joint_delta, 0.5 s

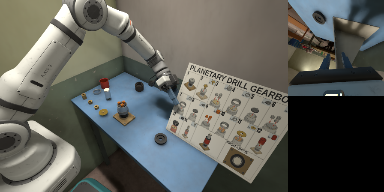R joints 17 47 91 -59 72 106, 541 -339 144, -39 -73 -56, 90 -17 -41, 36. Torso joints 518. Base. Camera 35 -482 593, 66 42 -63, 51 -86 -3

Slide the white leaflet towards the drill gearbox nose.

R500501499500500500464 B500500500
